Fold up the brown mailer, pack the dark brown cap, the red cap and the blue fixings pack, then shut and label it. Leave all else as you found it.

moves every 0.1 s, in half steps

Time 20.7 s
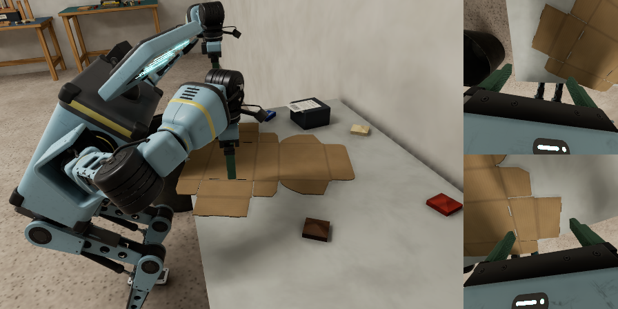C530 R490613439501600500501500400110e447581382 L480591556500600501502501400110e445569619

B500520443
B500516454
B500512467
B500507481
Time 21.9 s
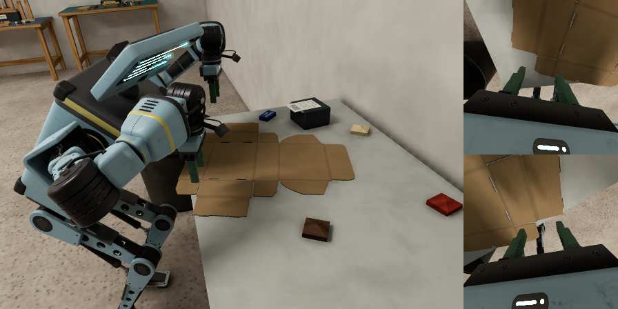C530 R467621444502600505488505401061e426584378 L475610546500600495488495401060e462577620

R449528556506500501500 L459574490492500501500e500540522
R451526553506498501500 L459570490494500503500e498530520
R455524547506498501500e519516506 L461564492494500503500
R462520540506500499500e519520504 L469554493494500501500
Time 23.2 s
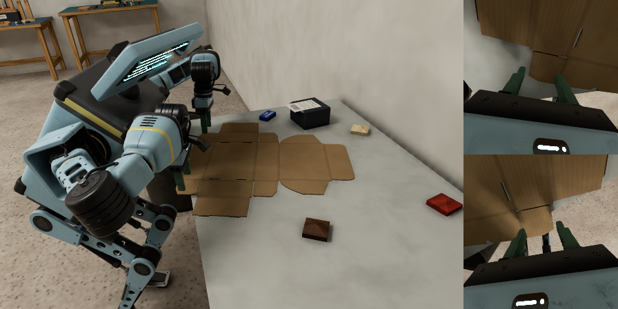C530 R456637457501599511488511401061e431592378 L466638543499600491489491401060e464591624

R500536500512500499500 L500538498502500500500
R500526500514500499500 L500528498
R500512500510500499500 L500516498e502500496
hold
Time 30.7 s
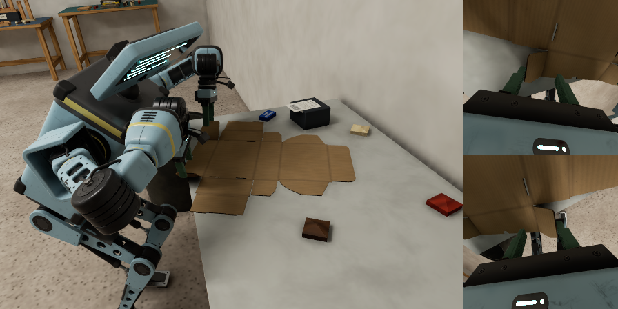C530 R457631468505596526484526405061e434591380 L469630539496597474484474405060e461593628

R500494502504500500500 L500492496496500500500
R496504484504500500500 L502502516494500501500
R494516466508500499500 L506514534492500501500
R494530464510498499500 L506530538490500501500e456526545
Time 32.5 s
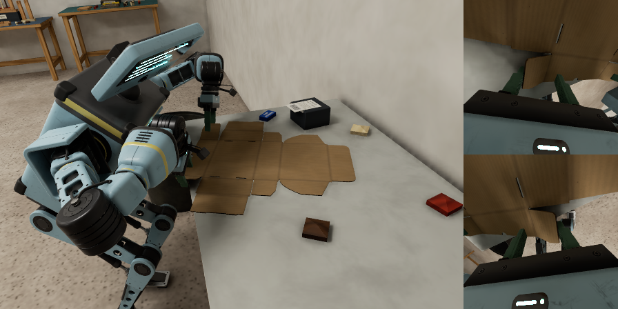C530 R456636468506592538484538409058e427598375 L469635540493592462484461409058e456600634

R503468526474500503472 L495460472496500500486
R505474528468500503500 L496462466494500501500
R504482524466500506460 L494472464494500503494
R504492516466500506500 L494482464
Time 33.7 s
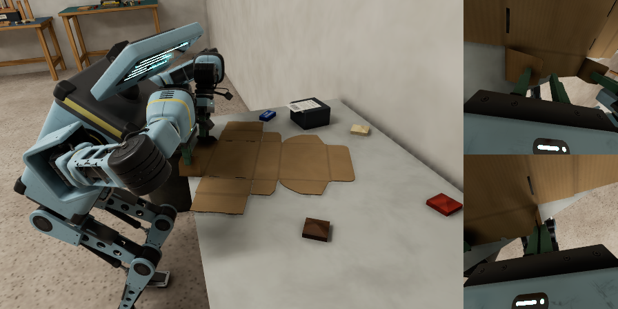C530 R457631474500600502483502402002e448582397 L466632518492591459485458411038e470593617

R500498504502500500536 L496534482
R504492520516500496500 L497526490
R506486534530500495500e488510481 L500516496
R506488536536500494500 L500508498
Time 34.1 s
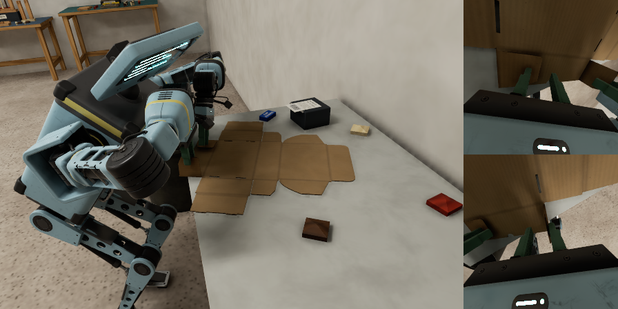C530 R458629478503599513483513402038e446583395 L465638515492591458485458411038e472596615

R505494532536500494500
R506504534538500494500 L500504498500500500500
R506512536536500494500
R506524538522500498500
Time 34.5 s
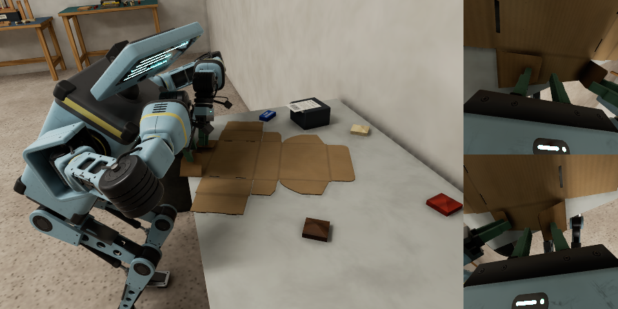C530 R459630486507592539484539409039e444591389 L465638515493591459484458410038e472596614

R506534538
R505538530
R504534518
R501526510e509508507
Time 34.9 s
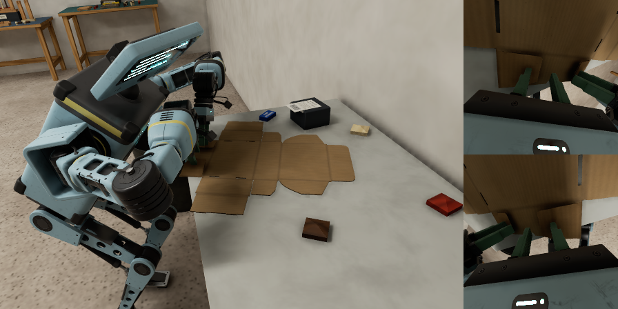C530 R460636492507591542484542411038e448595392 L465638515493591459484458411038e472596614

R501516506e502498502
R500508502
R500504500498500500500 L500500500502500500500
R499486492488500503500 L503484508512500499500
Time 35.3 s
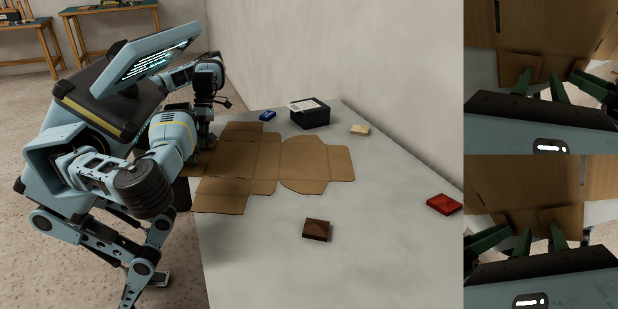C530 R461638492507591541484541410038e448594393 L465638515493591460484459410038e472595614

R498466482474500505500 L504462520524500498500
R495458468468500505500 L506456534532500495500
R491462457464500506500 L507462544536500494500
R493476448466500506500 L509476549536500494500
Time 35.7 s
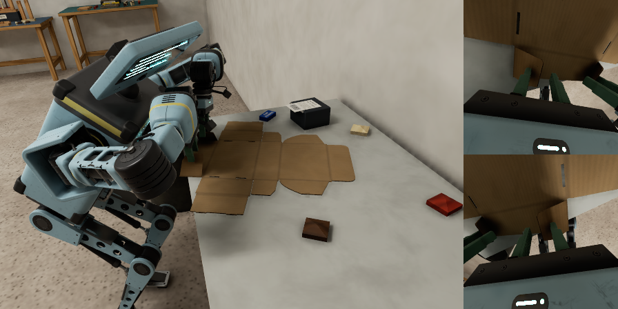C530 R459631486503598520483520404038e450585398 L466630522497598480483480403038e473585609

R493488450468498505500 L509488549532500495500e491464491
R495496468480498504500 L505498532518500498500e492478497
R499498490494500501500 L501500510506500499500e498494498
Le502502498
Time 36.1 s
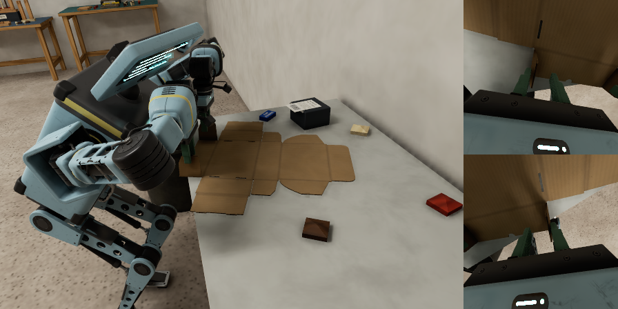C530 R458629479501600505483505402038e449581399 L467628529499600495483495402038e471581608

R500500500
L500500500
hold
R500502500e498494500 L500502500
R500504500e496486500 L500504500e500492500
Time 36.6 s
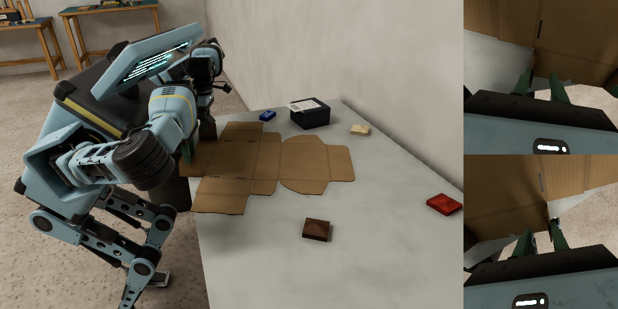C530 R458629479501600506483506402038e449581399 L467628528499600495483495402038e472581608

Re498484500 Le498488500
Re498484500 Le498484500
Re498482500 Le496482502
R500500500e498480500 L500500500e496480500
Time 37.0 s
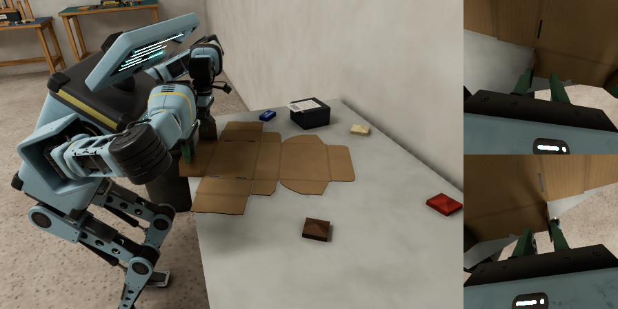C530 R458629479501600505483506402038e448577399 L467629528499600495483495402038e471577608

Re498484500 Le498482500
Re498486500 L500498500e498484500
R500500500 Le498490502
hold
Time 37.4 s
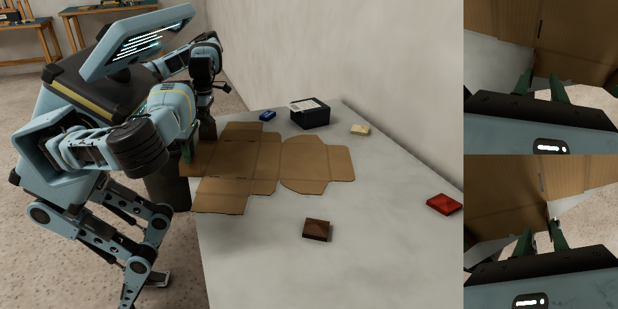C530 R458629479501600505483506402038e448574399 L467628528499600495483495402038e471574608

hold
hold
hold
R499502494495500490492 L506476499
R499506488492500483500 L514456497502500500507
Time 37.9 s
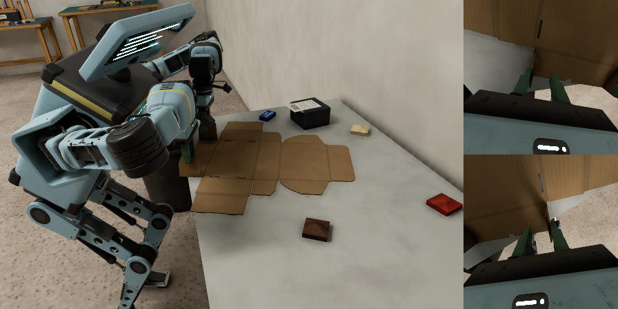C530 R458629479502600505483505402038e448573399 L467628528499600495483495402038e470573608

R497508486492500481500 L529460485
R496508484492500479500 L541480474504500500500
R499508486492500479500 L560502462
R499506488492502481470 L571520452504500498539
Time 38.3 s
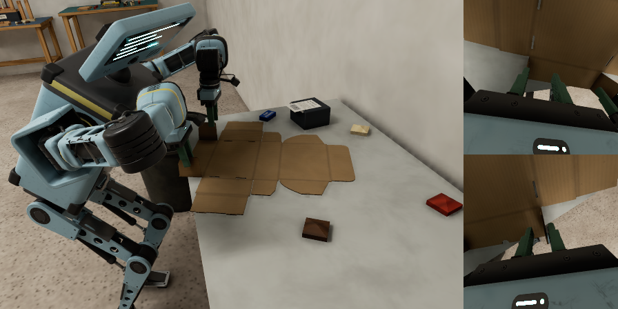C530 R458631476519598498484501401030e447571400 L477622523499600497483497401045e473571601

R499504492 L575536452e524514445
R500502496500500496500 L574548456502500498500e522520445
L567562467504500498500e521532454
L556570476e518538464
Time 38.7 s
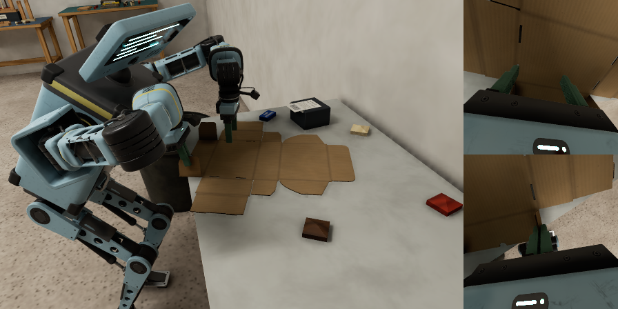C530 R457632475524597496483500401003e447570400 L490630514499600499483499401084e478576589

L539562486e514528476
L519548492500500498500e507522487
L506534497
L500524500
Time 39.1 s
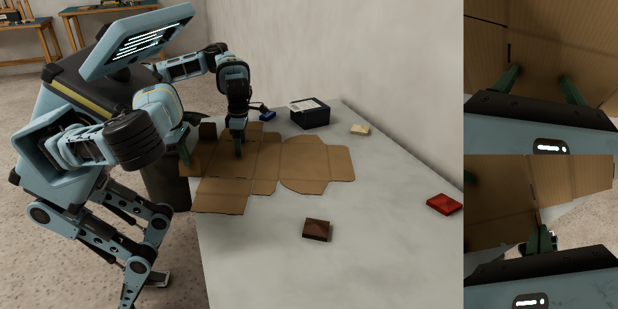C530 R458632475524597496483500401002e447570400 L497642511500600500483500401084e480582586

L500514500
hold
hold
R502500500500500500507 L500520500
R506496499 L500526500
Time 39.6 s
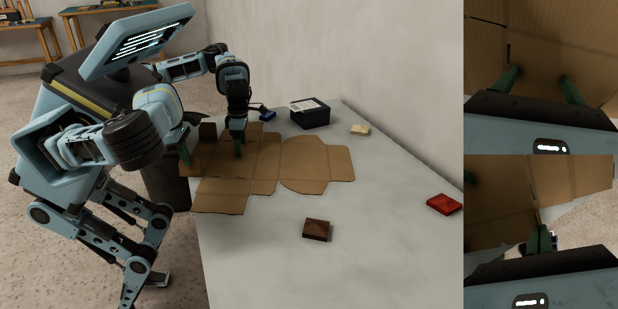C530 R458632475524597496483500401002e447570400 L497642511501600500483500401084e480582586

R518490498501500510500 L500528500
R532484497502500518500
R546482493504500522500
R554486492506500523500
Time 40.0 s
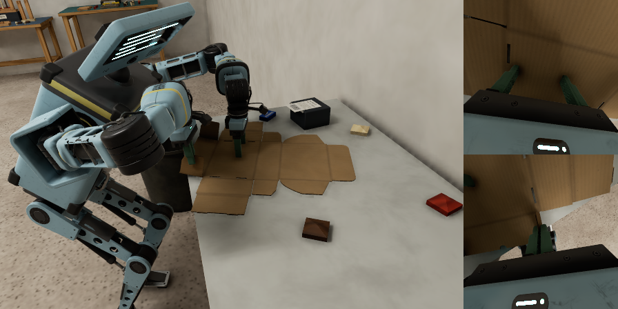C530 R462630473511599497484499401003e447572398 L497642511501600500484500401084e480582586

R558494494506502523500
R560502496506502523500e511516509 L498528502
R560512496506502523500e516520514
R556522494506504521500e518524516
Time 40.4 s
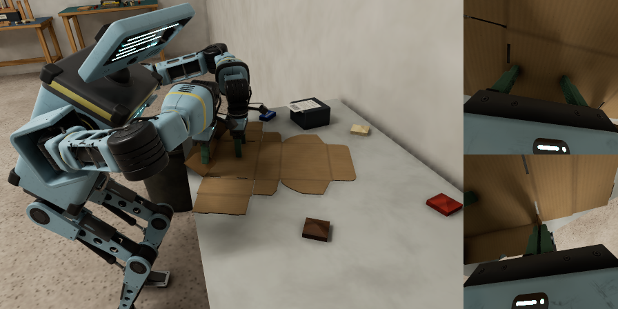C530 R472629472490600501485499401003e449576400 L498642511501600500484500401084e480582586

R552530495504504520500
R546536497504502516507
R538538498503502512500
R530536499503502508500
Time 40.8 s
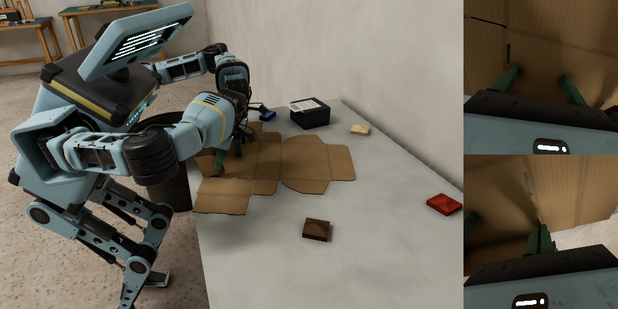C530 R481636470476597503484499401004e453582403 L498642511501600500484500401084e480582586

R518524500
R510510501
R496488504499502486500
R483470506496502476500
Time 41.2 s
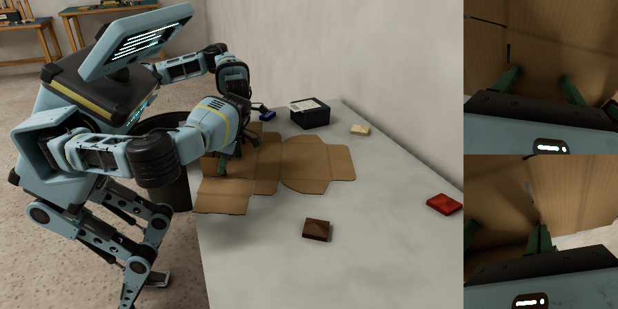C530 R482637470478598503484500401004e453583403 L498642511501600500484500401084e480582586

R465460508495502472500
R459462510497502472523 L498528502
R473478507498502484500
hold
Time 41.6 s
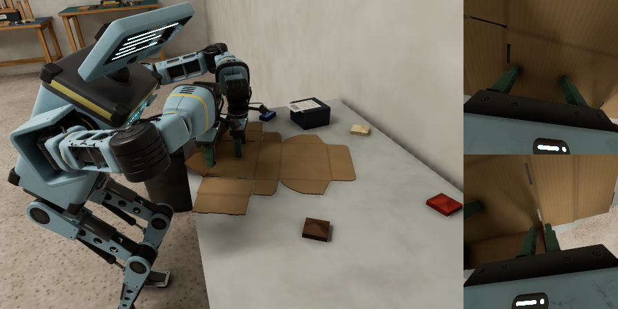C530 R475630472497600500484500401019e449576399 L498642511501600500484500401084e480582586

hold
hold
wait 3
R504502500
hold
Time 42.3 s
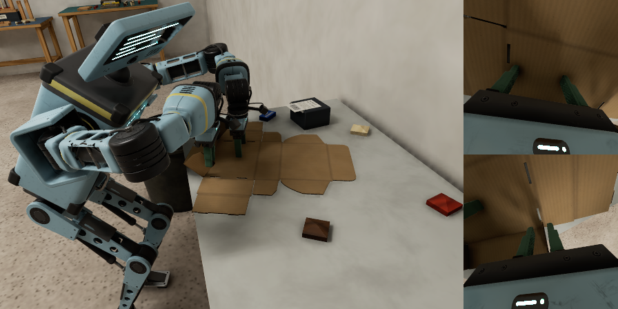C530 R475630472497600500483500401027e449576399 L498642511501600500484500401084e480582586

hold
hold
R506476499e494480499 L502500502
R508450499502500498500 L505474506498502502476
R506438499 L508452517496502500500
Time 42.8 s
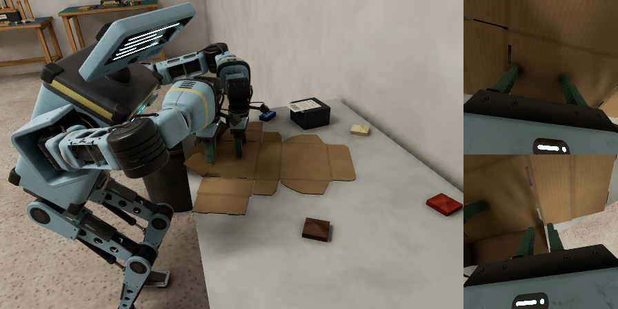C530 R476625471497600501483500401027e448573399 L498640511500600500484500401077e480581586

R503442494502500498534 L508446533496502500500
R507458475502500498500 L506462560496500500500
R511478455504500498500 L507480582494500501500e474494579
R515496436504500498500 L508488594494500503500e467498588
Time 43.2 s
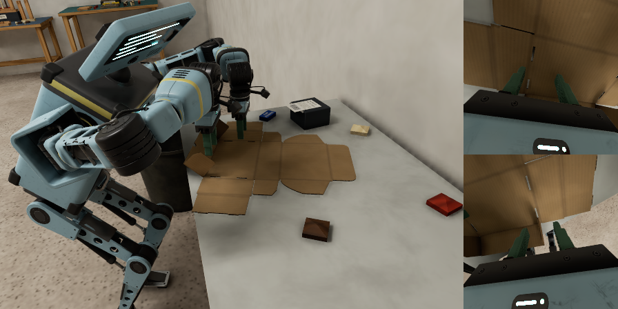C530 R477615466499600503483503401057e444571395 L500632524500600496483496401060e476578599

R516506422504500498500 L506488596496500502500
R516518418504500498500 L506488596496500500500
R512530422504500498500 L508492594496500500500
R509536429504500498500 L507490590496500500500
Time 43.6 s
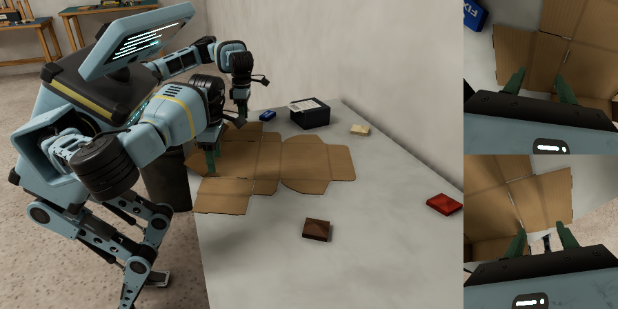C530 R480619449501600506483506402061e434577384 L502629545499600493483493402060e467580617

R507540435506500499500e456524460 L505490586496500502500
R506540443506500499500e460522468 L504492578e459504551
R505534453504500500500 L505492566498500500500e464502540
R503520474 L504494538e480504522
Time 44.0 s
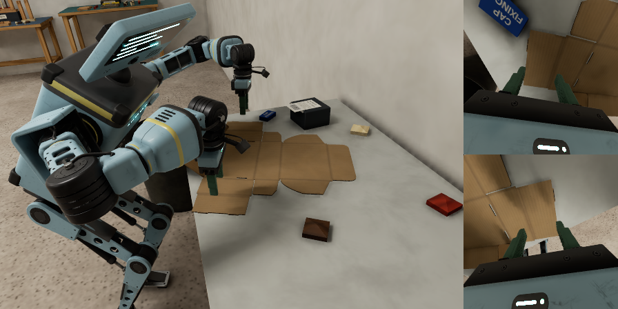C530 R481627436502599510483510402061e426582377 L503627561499599490483490402060e458582629

R501508492 Le493498507
hold
hold
hold
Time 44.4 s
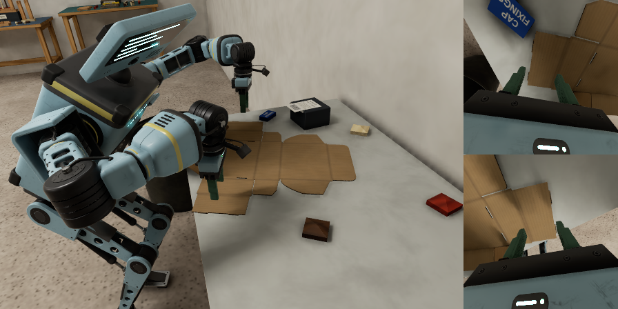C530 R481628435501599510483510402061e425583376 L503627563499599490483490402060e458582630

hold
R498500500 L500502500
hold
R498498500
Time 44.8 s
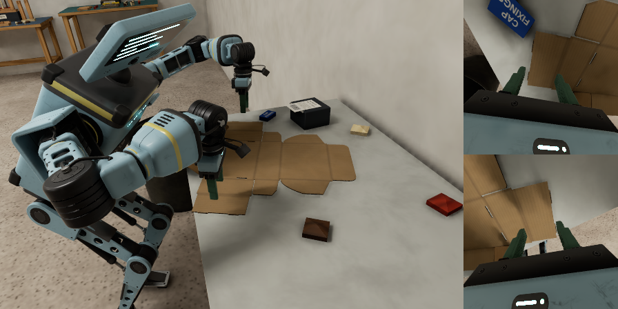C530 R481628435502599510483510402061e425583376 L503627563499599490483490402060e458582630

hold
hold
hold
R502536500 L498534498502498500500
R504566498498498500500 L496566496
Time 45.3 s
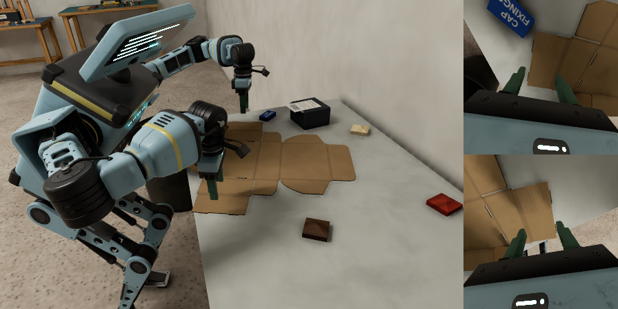C530 R481630435502600510483510402061e425584376 L503630563499600491484491402060e458583630

R504566498 L496566496502498500500
R502548500498498500500 L498546496
R500534502 L498534498502500500500
R500526502498500498500 L498526500
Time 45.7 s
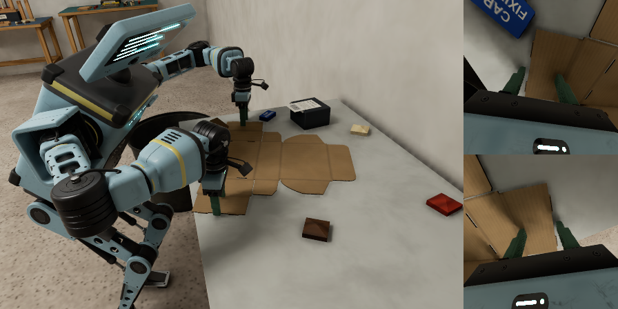C530 R482642435501600508485508402061e426589376 L502641562499600492485492402060e459587630

R500514500 L498514500
L500508500
R500508500500500502500
hold
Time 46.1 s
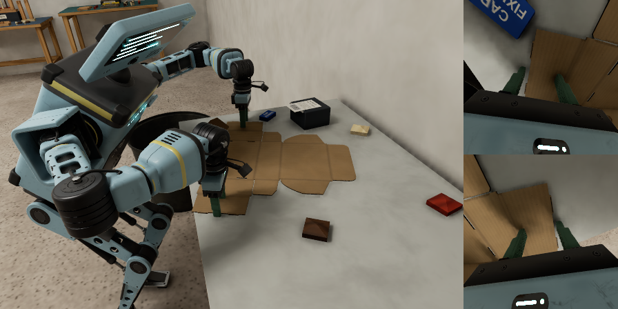C530 R482643435502600507485507401061e427589376 L502642562499600493484493401060e459588630

hold
R501504506 L499504494
R501502510 L499502488
R502500516 L496502482
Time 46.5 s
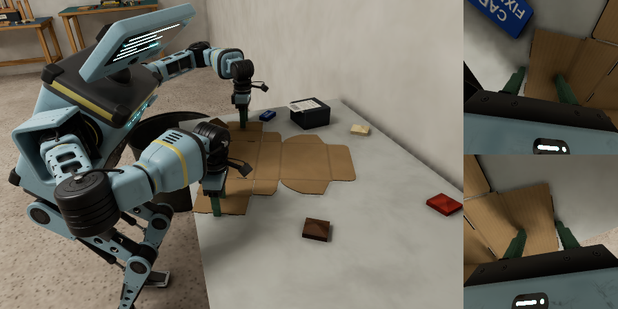C530 R482643436502600506484506401061e427589377 L502642561499600493484493401060e460588629

R502502518e511492509 L496502484
R501502514 L497502488
hold
hold
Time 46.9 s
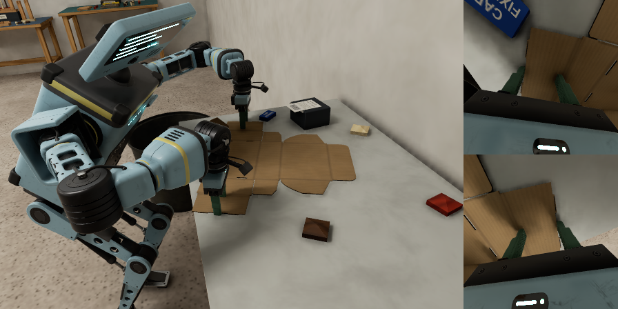C530 R482643437501600505484505401063e428588377 L502642560500600494485494401062e460587628

R503490510510500499500 L499490490492500501500
R503478508514500499500 L499480490488500501500
R501468510516500496500 L499466488482502502500
R501462514520498498500 L499460486480502504500
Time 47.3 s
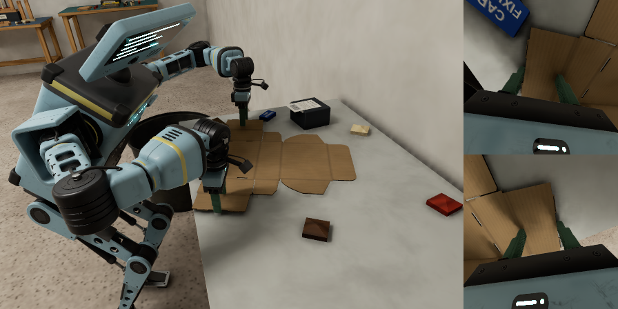C530 R482639437502599511484511402063e426587376 L502639560499599489485489402061e459587630

R502458520522498498500 L498458482478500504500
R504458524522500496500 L498460476478500502500e491492509
R505464526518500496500 L497464474482500502500e496490504
R505472526514498499500 L497470474486500501500e500492496
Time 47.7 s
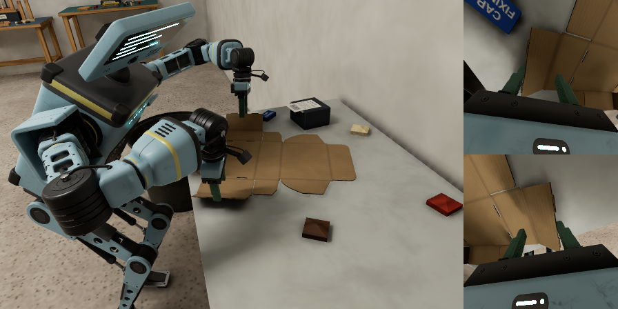C530 R483630440504597523484523404062e424586375 L502630557497597477485477404061e457585631

R504484520510498499500 L498484478
L499494488492502501500
R499506490508500499500 L501506510490502501500
R495516470512500499500 L505518532488500501500
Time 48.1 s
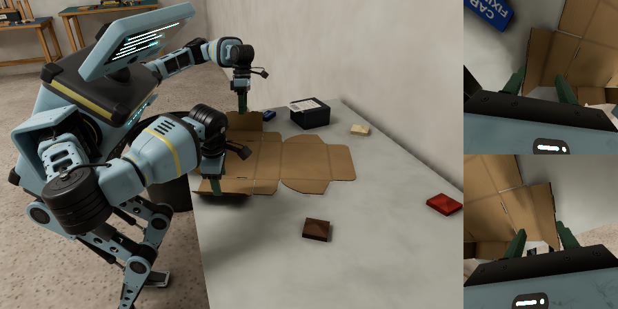C530 R483629440504596527485527405061e423586374 L501628557496596473485473405060e456585632

R494532464512500499500 L506534538488500501500
R495544472510500497500 L505544530490500501500
R498546484 L502544516
R499536494502500500500 L501536506
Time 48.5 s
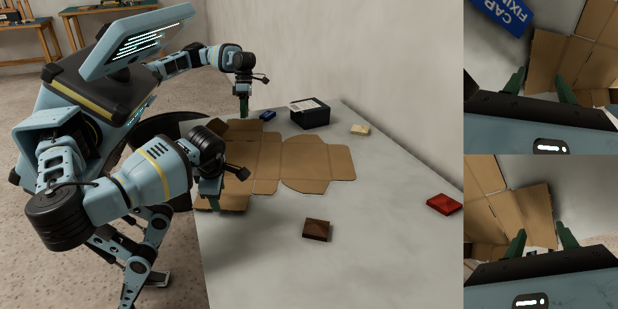C530 R482637435506594533485533407061e417592371 L502636563495594467485466407060e452591636

R500520498 L500520502
L500506500
hold
hold
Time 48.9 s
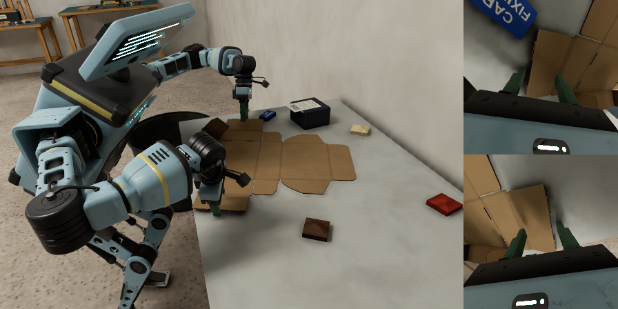C530 R482639434506594533485534407061e416593370 L502639563495594467485466407060e452592637

R504498520504500500500 L498498480496500502500
R506494536508500499500 L496494464492500503500
R505478532e515488507 L497480470494500501500e509488491
R503460532e515478508 L495460470
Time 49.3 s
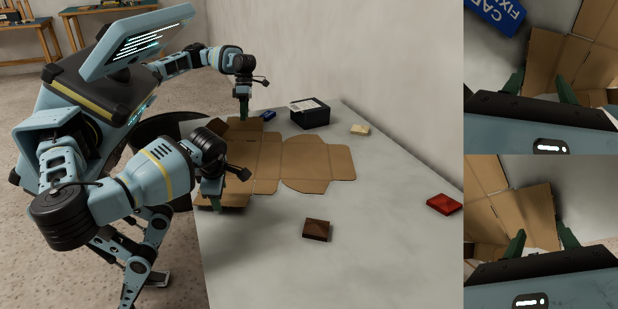C530 R483636439506593535485536408062e418591371 L502635559495593465485464408061e453590635

R504446540 L494446460
R506438538 L496436460498500500500
R509432549494500501500 L493430448506500499500
R510430561486500501500 L492430439514500499500
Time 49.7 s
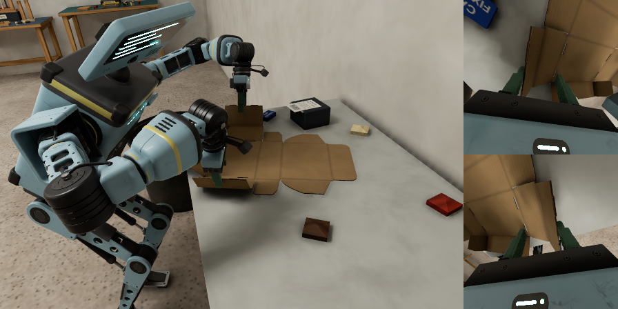C530 R484622448505594533485533407061e425586376 L500622549495594467485467407060e458584630

R511436569482500502500e569442561 L491436431520500498500
R512444573480500502500 L490444427520500496500
R512456577480500502500 L490454423518500496500e538444422
R512466581486500501500 L490466419514500499500
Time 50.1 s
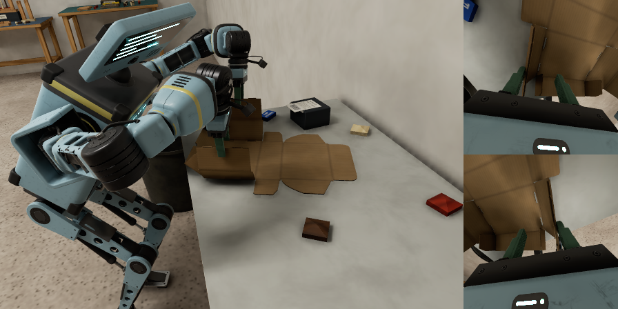C530 R486612462504598520484520403061e440574390 L498611535497598480485479403060e467573614

R513478583492500501500 L487480417508500499500
R512488579e539474564 L488488421
R508496555 L492496445
R502500520 L498500480500500500500
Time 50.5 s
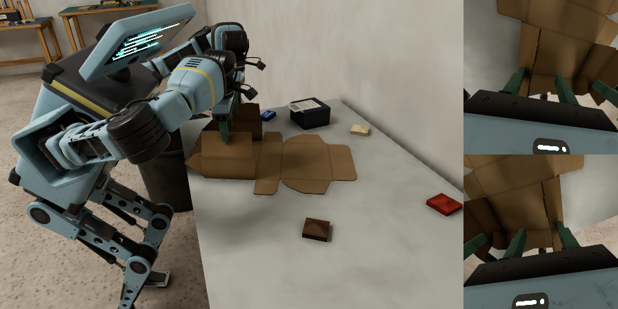C530 R489609478503599516484516403061e449568403 L495608519497599484485483403060e472568600

R494504464496500500500 L506504536504500500500
R490508421490500503500 L512508579510500497500
R487514415492498503500 L513514585510500497500
R489522429494498501500 L509522571506500499500e479512548
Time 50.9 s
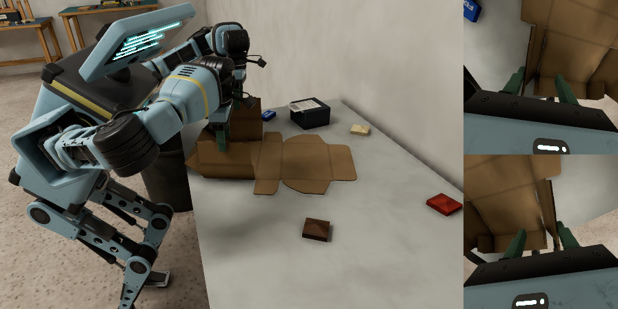C530 R487611464502599511485512402061e444570396 L498610533499599489484489402060e470570608

R491524437494500501500 L509526563504500502500e480512542
R492526439 L508524561504500500500e480514540
R490530441496500500500 L508528559504500500500e482520538
R490534443496500500500 L508534555504500500500e482520536
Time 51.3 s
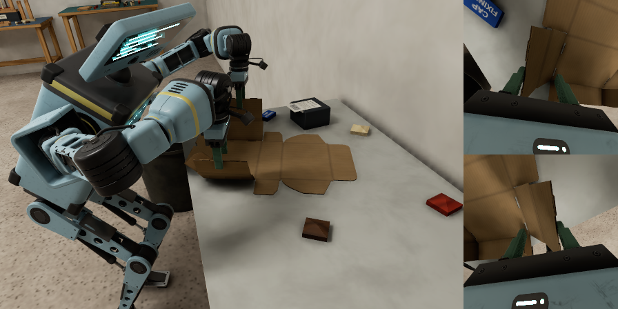C530 R484617451502600508484508402061e437575387 L500616547499600492485492402060e465573617

R492534445 L508536555
R493532450498500500500 L507534552502500500500
R495520470 L503520532
R499508490 L501506510
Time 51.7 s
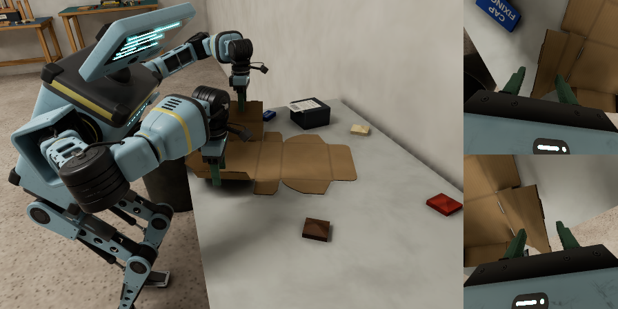C530 R483623442502600507484507401061e431579381 L501622555499600493485493401060e462578624

hold
R500500500
hold
L500500500
R514498499e502492504 L516500498
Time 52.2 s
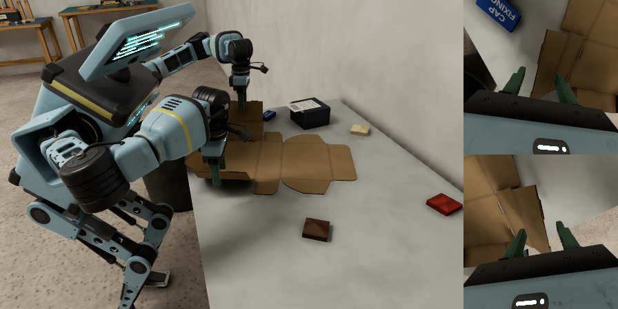C530 R483623442501600507484507401061e431579381 L501622555499600493485493401060e462578624

R542496494 L544498495
R567496489 L568496493
R581496486502500500500 L580494492498500500500e530492457
R587494483 L588494491
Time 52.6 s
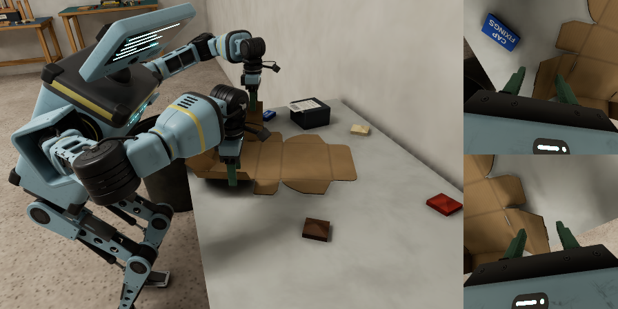C530 R496622440501600508484508402061e437578386 L514621553498600492485492402060e467577617

R591492483502500498500 L592492490
R585496489 L585496487498500498500
R570500499502500498500e537498542 L569500483
R544506518e526498534 L537508472
